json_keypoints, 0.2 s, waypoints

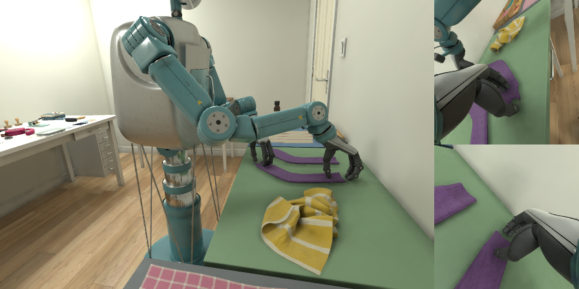R 602 -131 796, -3 -1 -100, 99 13 -3, 42, tips 16 19 124, 21 75 125, 4 76 125. L 354 -38 795, 2 -2 -100, -68 73 -3, 43, tips 15 -18 124, 21 -75 125, 4 -75 125. Base. Camera 413 -872 1132, -24 92 -30, 97 24 -6
{"right": {"points": [605.2, -130.3, 915.5, 571.2, -135.1, 796.4, 632.4, -126.9, 794.6], "thumb": [15.5, 18.5, 124.0], "index": [21.0, 75.1, 125.3], "middle": [4.2, 75.6, 125.4]}, "left": {"points": [351.2, -35.4, 915.4, 332.3, -14.9, 794.6, 374.9, -60.5, 796.3], "thumb": [15.4, -17.8, 124.1], "index": [21.1, -75.3, 125.4], "middle": [4.3, -75.3, 125.1]}, "base": [0.0, 0.0, 0.000]}

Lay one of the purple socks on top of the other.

{"right": {"points": [604.6, -130.9, 914.4, 570.4, -135.8, 795.4, 631.8, -127.6, 793.6], "thumb": [15.4, 18.7, 123.8], "index": [21.1, 75.0, 125.5], "middle": [4.2, 75.6, 125.5]}, "left": {"points": [351.4, -35.4, 914.3, 332.5, -15.0, 793.5, 375.1, -60.6, 795.3], "thumb": [15.6, -17.8, 124.2], "index": [21.0, -74.5, 125.5], "middle": [4.3, -74.7, 125.1]}, "base": [-0.1, 0.0, 0.000]}
